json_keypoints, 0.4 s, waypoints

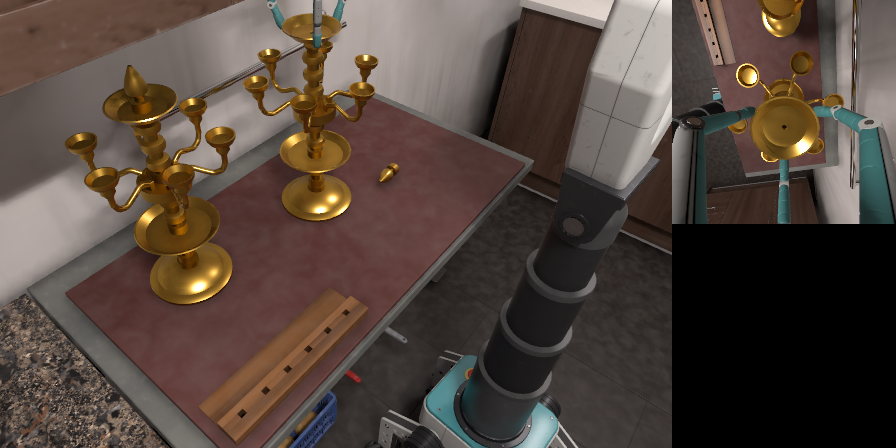R 522 116 416, 0 -1 -100, 83 -56 1, 97, tips 0 -54 199, 48 28 199, -47 28 200. Base. Camera -116 705 791, 50 -51 -70, -71 -70 1
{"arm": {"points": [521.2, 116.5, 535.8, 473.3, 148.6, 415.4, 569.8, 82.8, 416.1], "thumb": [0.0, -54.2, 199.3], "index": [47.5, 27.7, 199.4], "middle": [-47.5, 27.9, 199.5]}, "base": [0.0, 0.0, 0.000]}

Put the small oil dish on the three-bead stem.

{"arm": {"points": [521.5, 116.9, 527.8, 479.4, 144.5, 407.5, 563.8, 86.9, 408.1], "thumb": [0.0, -48.1, 199.1], "index": [41.2, 23.8, 199.1], "middle": [-41.7, 23.1, 199.3]}, "base": [-0.1, 0.4, 0.000]}
